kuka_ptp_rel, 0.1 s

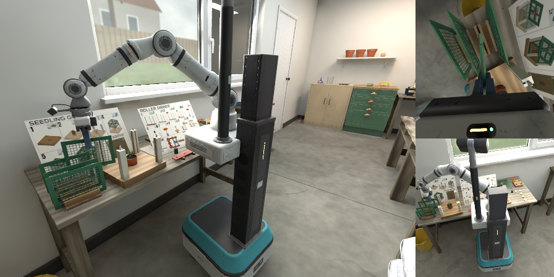R joints -76 47 75 0 58 -1, 222 635 914, 0 1 -100, 98 -22 0, 4. Torso joints 483. Base. Camera -638 767 1209, 69 -64 -35, -68 -73 0

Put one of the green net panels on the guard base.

PTP_REL {A1 0.40, A2 -3.95, A3 5.44, A4 -0.13, A5 -1.57, A6 6.27}
GRIP(0.0)
